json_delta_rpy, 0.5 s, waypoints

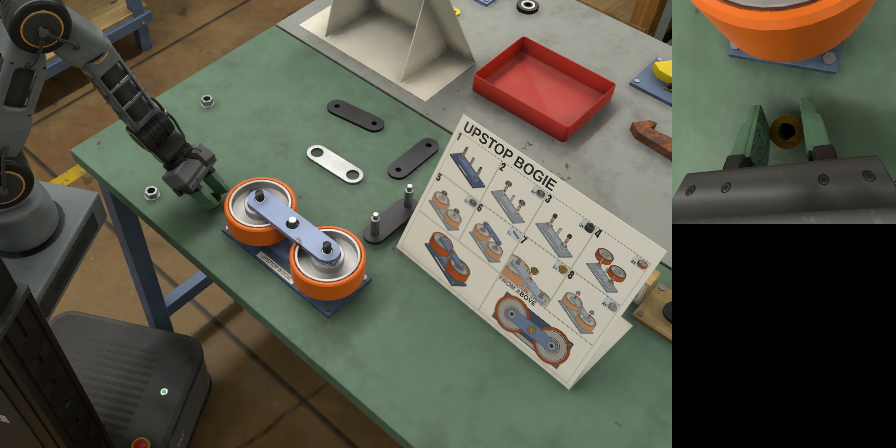R 235 -332 30, -11 -65 -75, -98 17 0, 33. Base. Camera -725 -828 1229, 61 15 -78, 24 -97 0

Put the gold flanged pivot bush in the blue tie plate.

{"arm": {"position": {"x": -11.4, "y": -35.9, "z": 105.7}, "rotation": {"roll": -3.8, "pitch": -6.6, "yaw": 11.8}, "grip": 0.22}}
